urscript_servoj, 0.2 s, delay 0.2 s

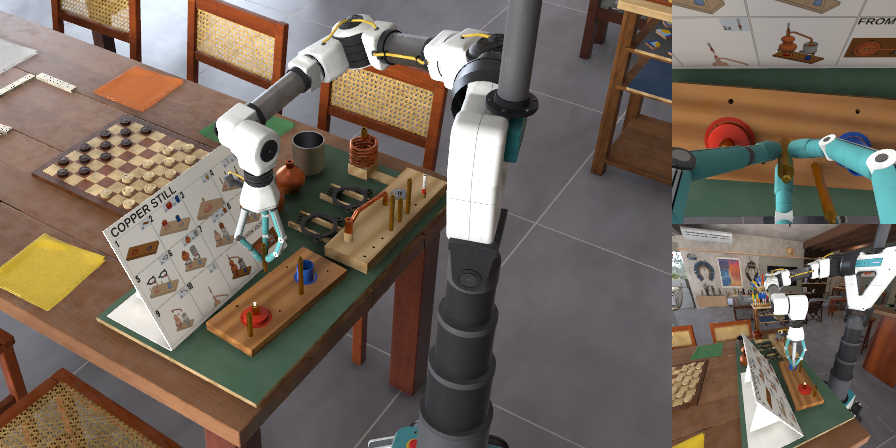R joints 76 34 -96 96 -103 78 22, 465 -68 148, -1 0 -100, -74 -67 1, 7, tips 0 -9 199, 9 5 200, -9 5 199. Torso joints 479. Base. Camera -121 1396 1496, 22 -75 -63, -96 -28 0
servoj([1.3202, 0.5961, -1.6670, 1.6838, -1.8061, 1.3669, 0.3832])
rq_move(244)
set_thumb([0.000, -0.009, 0.199])
set_index([0.009, 0.005, 0.200])
set_middle([-0.009, 0.005, 0.199])
set_torso([0.479])
set_base([0.000, 0.000, 0.0000])

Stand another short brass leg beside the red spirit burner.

servoj([1.2549, 0.3994, -1.6662, 1.3998, -1.8317, 1.3082, 0.3092])
rq_move(255)
set_thumb([0.000, -0.003, 0.197])
set_index([-0.001, 0.001, 0.196])
set_middle([0.000, 0.000, 0.196])
set_base([0.000, 0.000, -0.0001])
